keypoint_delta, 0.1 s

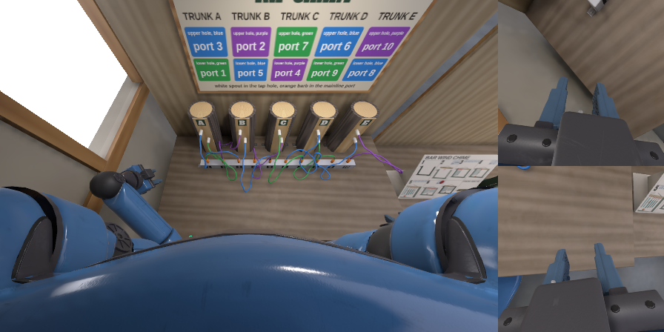R 548 642 122, 21 84 50, 94 -32 13, 36. L -381 615 277, -1 87 49, 53 42 -74, 36. Base. Head 0 62. Camera 1738, 0 88 47, 100 0 0

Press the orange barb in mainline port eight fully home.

R498508517490490517495504498 L500500500 B500500500
